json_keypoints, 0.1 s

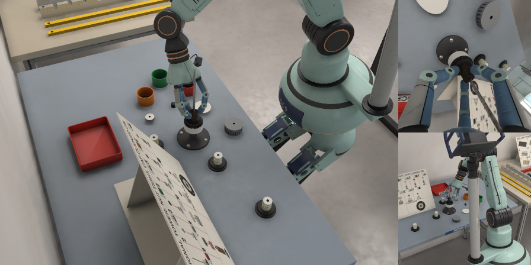R 426 45 888, -7 45 -89, -12 88 46, 26, tips 0 -20 147, 18 11 147, -18 11 147. Base. Camera 769 804 1712, -29 -61 -74, -91 41 2
{"arm": {"points": [433.9, -9.1, 994.5, 428.8, 24.9, 877.3, 423.2, 65.2, 898.2], "thumb": [0.0, -20.2, 146.6], "index": [18.4, 10.5, 147.3], "middle": [-18.4, 10.7, 147.4]}, "base": [0.0, 0.0, 0.000]}

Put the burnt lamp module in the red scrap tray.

{"arm": {"points": [433.9, -9.2, 994.5, 428.4, 28.0, 878.9, 423.7, 62.0, 896.5], "thumb": [0.0, -15.2, 146.7], "index": [17.4, 9.5, 146.3], "middle": [-16.4, 9.7, 146.4]}, "base": [-0.1, 0.2, 0.000]}
